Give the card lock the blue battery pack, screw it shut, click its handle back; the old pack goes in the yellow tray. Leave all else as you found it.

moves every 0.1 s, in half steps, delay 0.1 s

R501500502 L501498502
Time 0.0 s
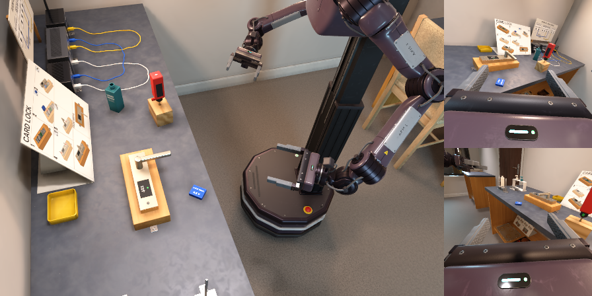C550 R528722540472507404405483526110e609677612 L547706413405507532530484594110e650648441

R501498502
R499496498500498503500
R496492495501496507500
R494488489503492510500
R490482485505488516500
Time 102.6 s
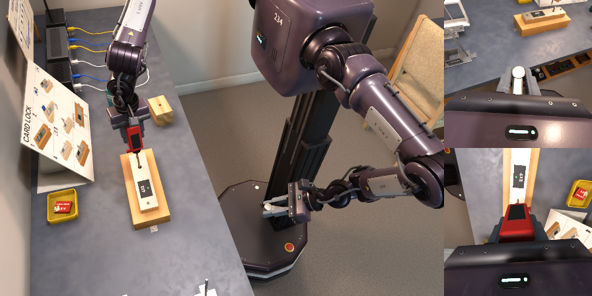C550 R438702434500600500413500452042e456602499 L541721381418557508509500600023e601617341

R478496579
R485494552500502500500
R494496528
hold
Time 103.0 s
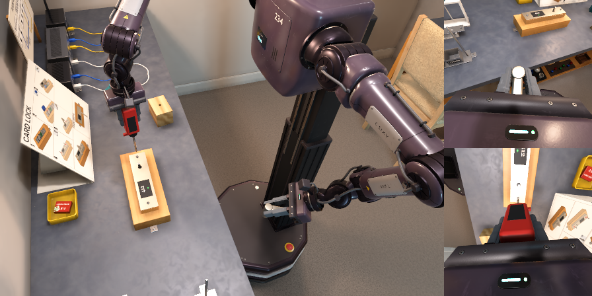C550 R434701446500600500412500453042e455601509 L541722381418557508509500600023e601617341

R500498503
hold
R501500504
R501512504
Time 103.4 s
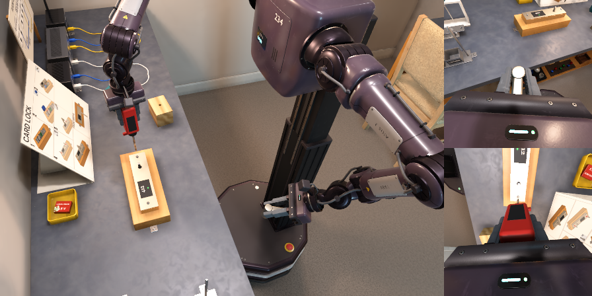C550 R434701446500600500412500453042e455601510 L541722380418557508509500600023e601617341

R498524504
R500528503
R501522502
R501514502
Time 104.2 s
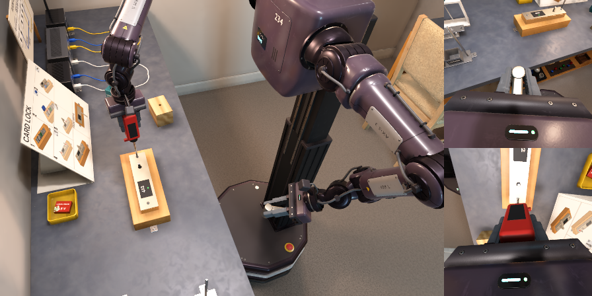C550 R433709446500600500412500453042e455605508 L541722381418557508509500600023e601617341

R502512503
R501516504
R501520504
hold
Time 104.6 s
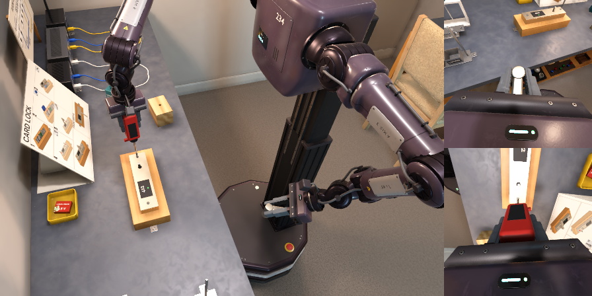C550 R434709446500600501412500453042e455605508 L542722381418557508509500600023e601617341

R501520504
hold
hold
hold
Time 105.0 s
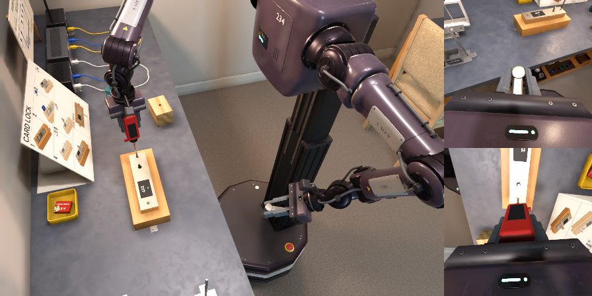C550 R433709446500600501412500453042e455605507 L542722381418557508509500600023e601617341

hold
hold
hold
hold
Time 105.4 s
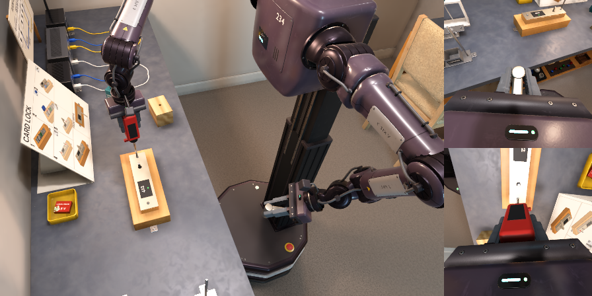C550 R433710446500600501412500453042e455606507 L542722381418557508509500600023e601617341

hold
hold
hold
hold
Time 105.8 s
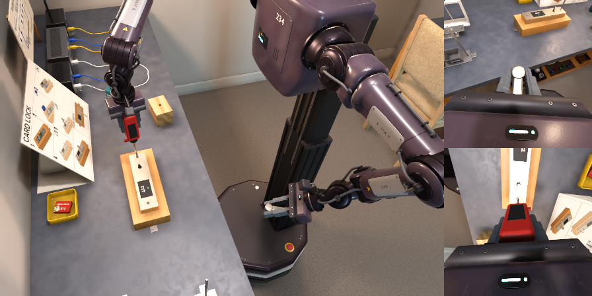C550 R433710446500600501412500453042e455606507 L542722381418557508509500600023e601617341

hold
hold
hold
hold
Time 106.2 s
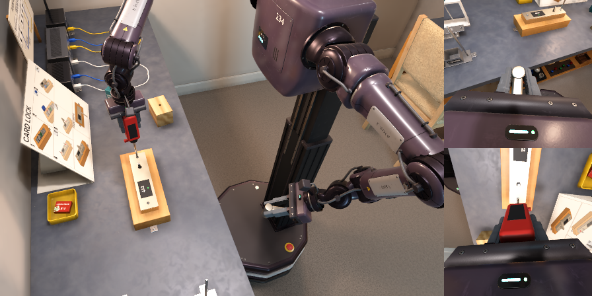C550 R433710446500600501412500453042e455606507 L542722381418557508509500600023e601617341

hold
hold
hold
hold
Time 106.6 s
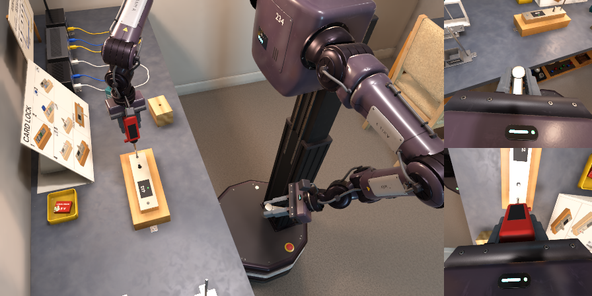C550 R433710446500600501412500452042e455606507 L542722381418557508509500600023e601617341

hold
hold
hold
hold
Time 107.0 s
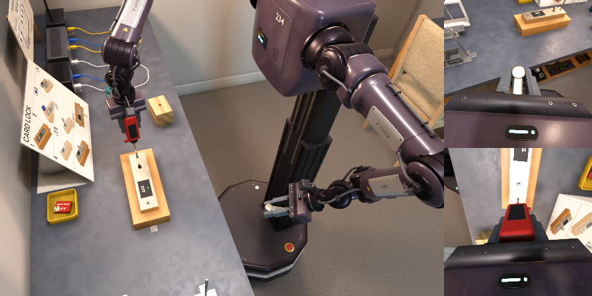C550 R433710446500600501413500452042e455606507 L542722381418557508509500600023e601617341

hold
hold
hold
hold
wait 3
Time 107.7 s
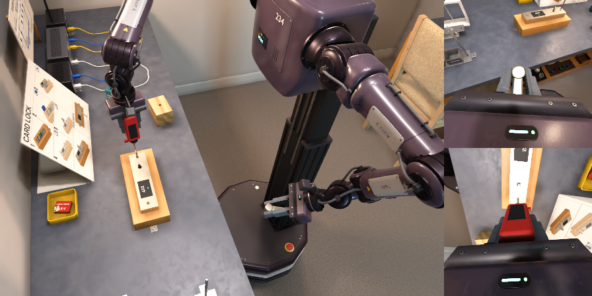C550 R433710446500600501413500451042e455606507 L542722381418557508509500600023e601617341

hold
R501502504497498500500 L478500515500498500500
R502490506497494500500 L453500527499494498500
R502466509500494500500 L424500542499490498500
R505442519500498500500 L406502551500488497500
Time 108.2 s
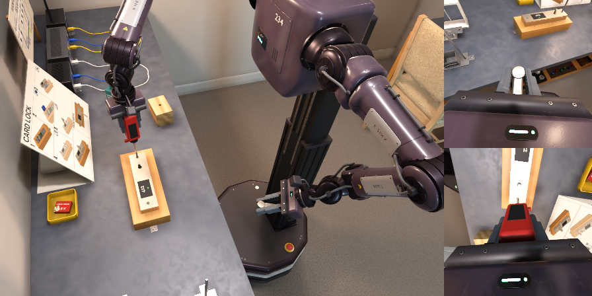C550 R433710446500600500414500449042e455605509 L534722384419558505506500600023e601620341

R512446554 L396502559500488497500
R519464592500502500500 L393500561500488497500
R520478616 L390500561499486496500
R519484625500502500500 L392502560499486496500
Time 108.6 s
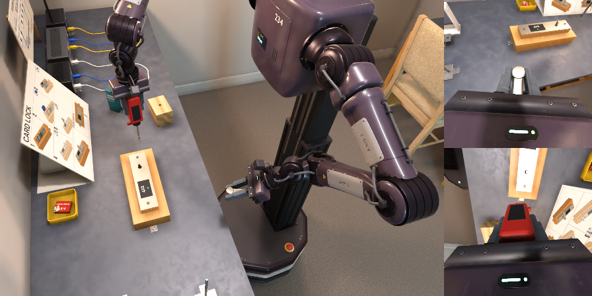C550 R436699463499600500414499449042e457598528 L507723398420560496495499600023e592643344

R522490625 L391502558499488498500e427596537
R523496622502504499500 L389502557499488498500
R523504622 L391502555500486497500
R523508619e557516595 L395502557502486496500
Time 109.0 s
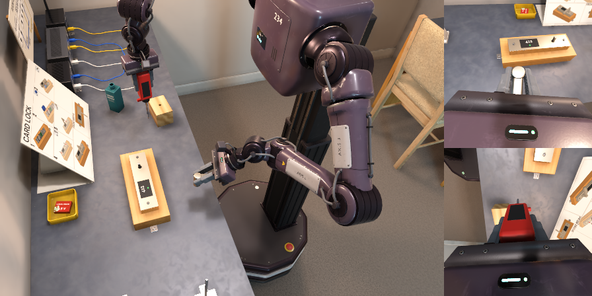C550 R440699487500600500413500451042e463598547 L485724409421561489486500599023e580659351

R524516614500502500500e565528592 L395502557500486497500
R520522606e566540580 L395502557500488497500
R517522583502502499500 L393502559500488497500
R512514554 L392500557500488497500
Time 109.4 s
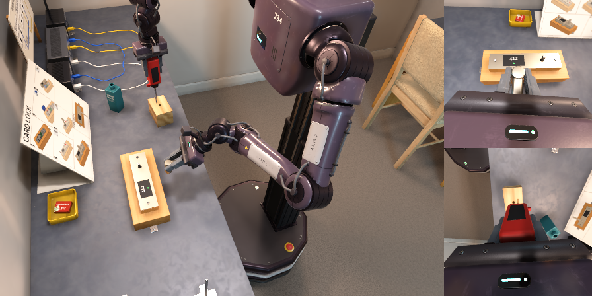C550 R444704513500600500412500452042e481606571 L458725423425563480475501597023e556675372

R506504523 L396502552503488498500
L406504546503488498500
R505496496 L438514534502492499500
L466524522500496500500
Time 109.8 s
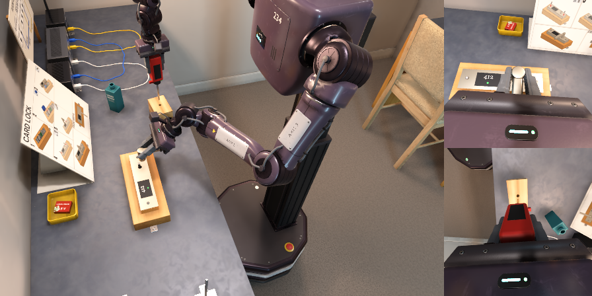C550 R444705516500600500412500452042e483607573 L437727433428565474467500594023e541678390

L488532507
L501530502
L506520498
hold
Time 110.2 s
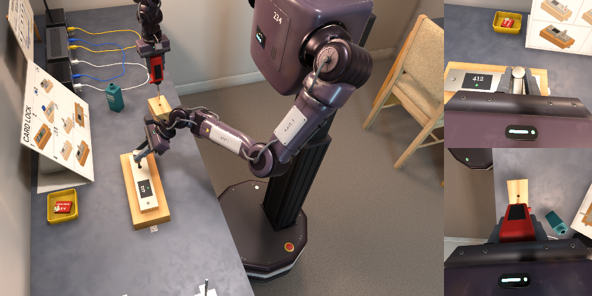C550 R445705516500600500412500452042e483608573 L435733435428564474466500594023e540678394

R502496499
hold
hold
L504498499
R505494496 L506498498
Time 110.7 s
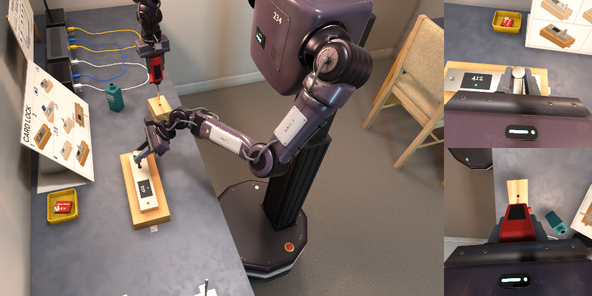C550 R445705517500600500412500452042e483608573 L435733435428564474466501594023e540678394

R503494495
hold
L503498498
hold
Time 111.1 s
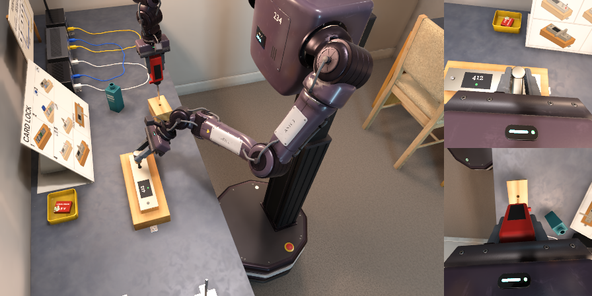C550 R445705516500600500412500452042e483607573 L436733434428564474466500594023e540678394

hold
R505510496498502501500 L504496499
R506524495e492512493
R508522497
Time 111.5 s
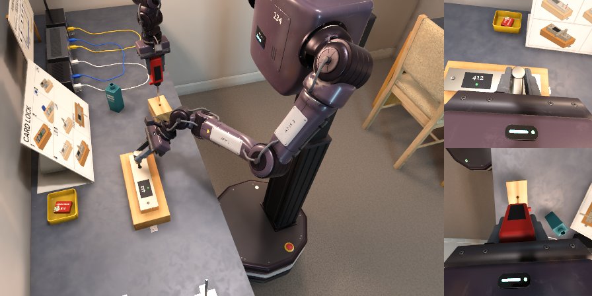C550 R445708516500600500412500453042e482609572 L436733434428564474466500594023e540679393

R503514498
R503510498
R504510499
R503512500e493510495
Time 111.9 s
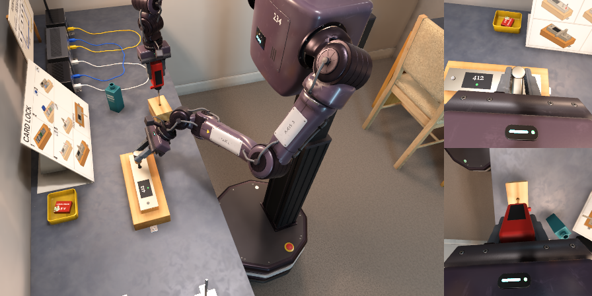C550 R445711515500600500412500453042e481609572 L436733434428564474466501594023e540679393

R503516500e492514496
R504518499 L506502498
R503522498 L506506498
R503528498 L506508498502502499500
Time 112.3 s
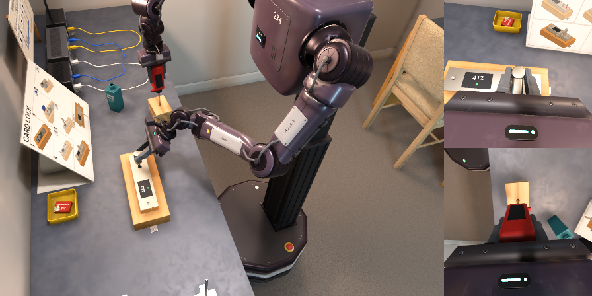C550 R445716515500600500412500453042e481611571 L436734434428564474466500594023e540678393

R502530499 L504506499
R503530500 L503508498
R503528500 L503508498
R504520499 L504508499
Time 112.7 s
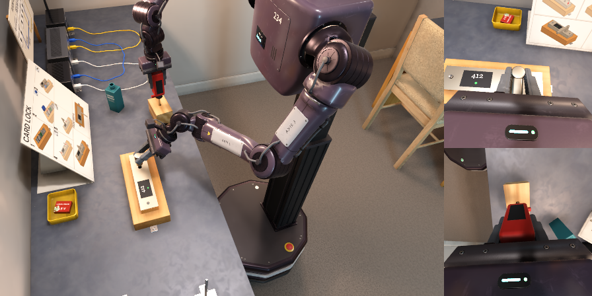C550 R445723515500600500412500453042e478613569 L436736434428565475467500594023e541679393

R504514499500502500524 L504510499
hold
hold
hold
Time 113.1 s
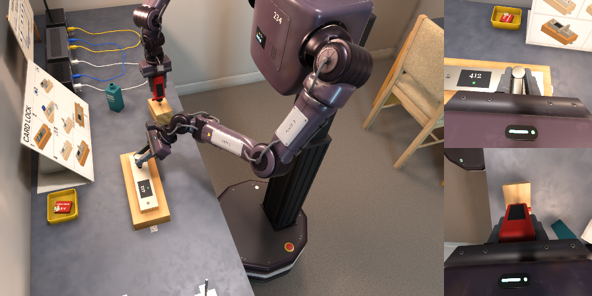C550 R445726515500600500411500454057e477614568 L436738434428564475467500594023e541679394

hold
R504498499
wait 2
R504474499 L506510498
R504448499 L506518498
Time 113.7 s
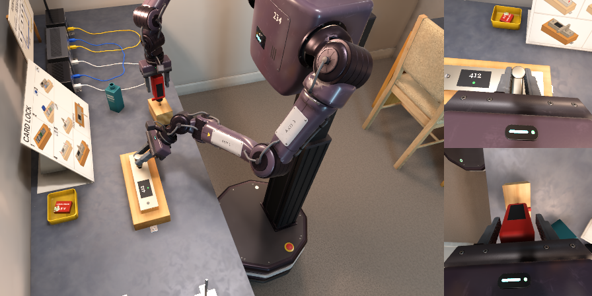C550 R445726515500600500411500454066e477614568 L436738434428564475467500594023e541679394

R502422499 L506518498
R506404501 L506518498
R522404505 L506516498
R540418512 L506520498
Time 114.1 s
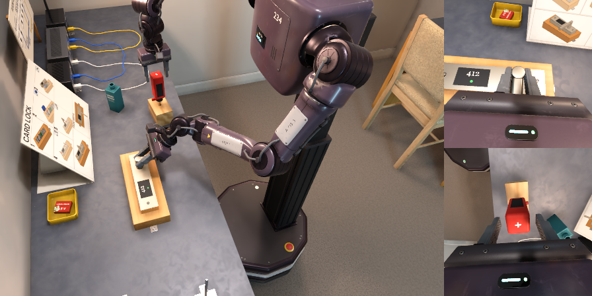C550 R446708516499600499411499454066e485611574 L436741434427564475467499594023e541679396

R544444514 L508520497
R538470513
R522488508 L509514498500500497500
L509506498
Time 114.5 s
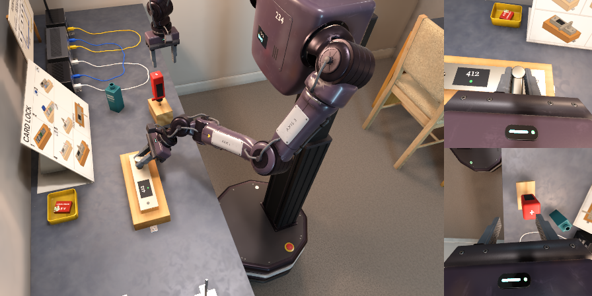C550 R454697518499600499411499454066e491612579 L436741434427564475467500594023e541679396

L509498498
L509492498
hold
hold
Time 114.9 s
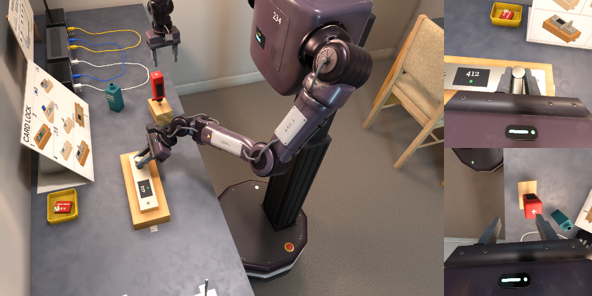C550 R454698519500600500411500454066e492612579 L436741434427564475467500594023e541679395

hold
hold
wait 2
R506498498
R508498497
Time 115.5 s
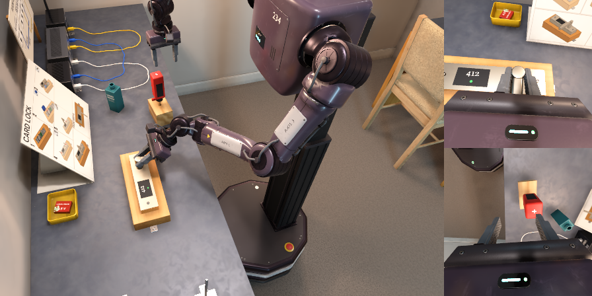C550 R454697519500600500411500454066e493612579 L436741434428564475467500594023e541679395

hold
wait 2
L506494498500498500521
L506498498
hold
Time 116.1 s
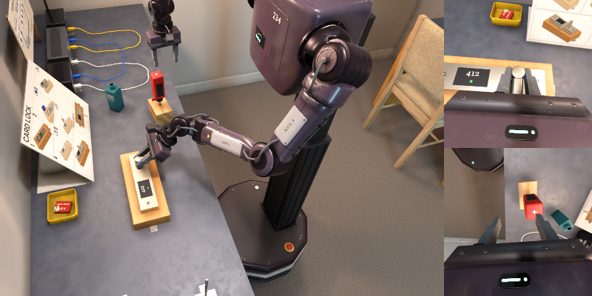C550 R455697519500600500411500454066e492612579 L436741434428564475467500594023e541679396

hold
hold
hold
L502498499
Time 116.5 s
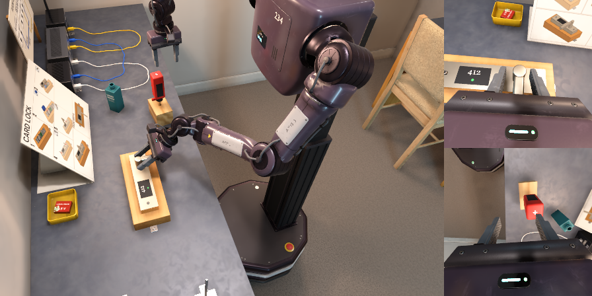C550 R455697519500600500411500454066e492612579 L436741434428564474466500594044e541679396

hold
hold
hold
hold
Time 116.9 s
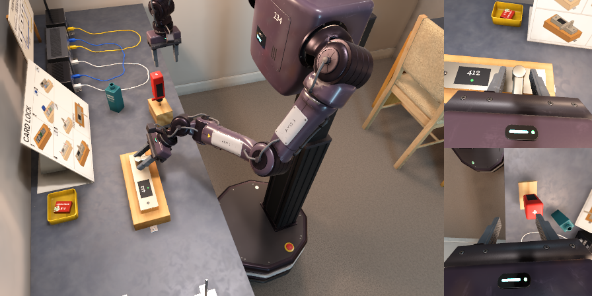C550 R455697519500600500411500454066e492612579 L436741434428564474466500594044e541679396

L508476501
L517452505500502500505e506500485
L531434511
L550430514500500500520
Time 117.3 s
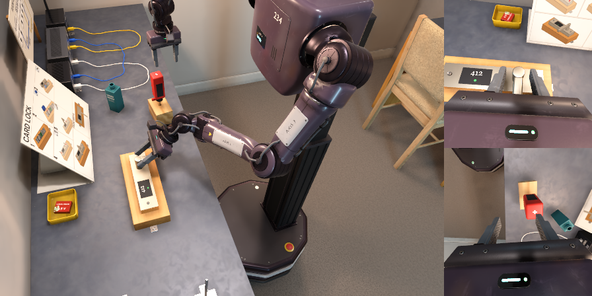C550 R455697519500600500411500454066e492612579 L438734435428564475467500594044e542679392

L570436524
L586450529500498500525
L575466525
L552480518e452470494
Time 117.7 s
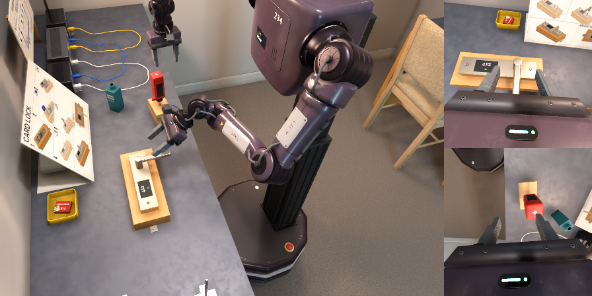C550 R455697519500600500411500454066e492612579 L454722440428565475467499594070e537675386

L527490509
hold
hold
hold
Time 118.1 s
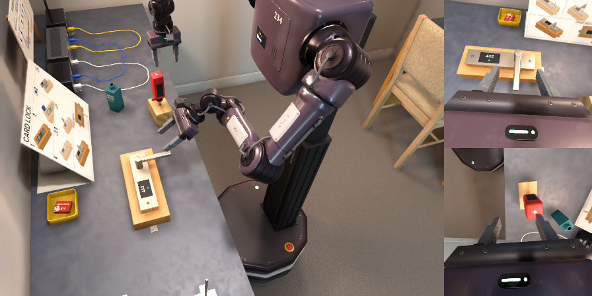C550 R455697519500600500411500454066e492612579 L458720442428565475467500594070e533672386

hold
hold
hold
hold
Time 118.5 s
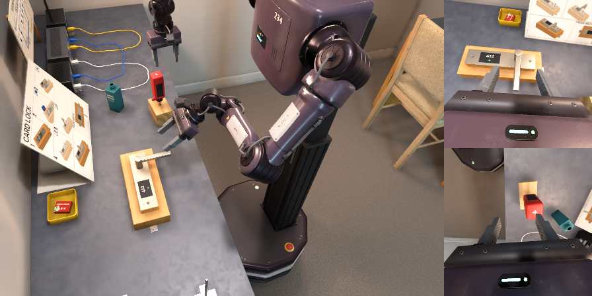C550 R455697519500600500411500454066e492612579 L459720442428565475466500594070e533672386

hold
hold
hold
hold
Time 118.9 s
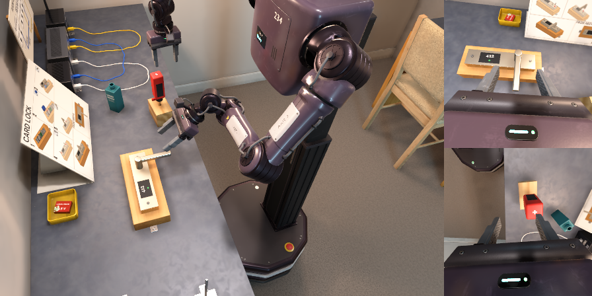C550 R455697519500600500411500454066e492612579 L458720442428565475466500594070e533672386

hold
hold
hold
hold
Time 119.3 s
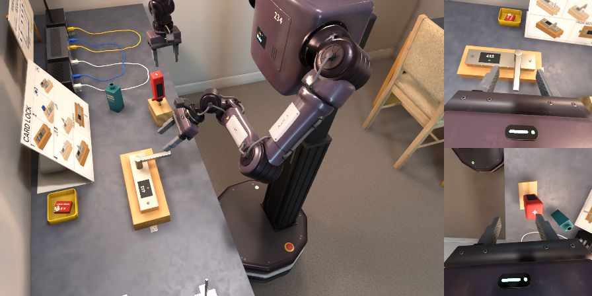C550 R455697519500600500411500454066e492612579 L459720442428565475466500594070e533672386

done
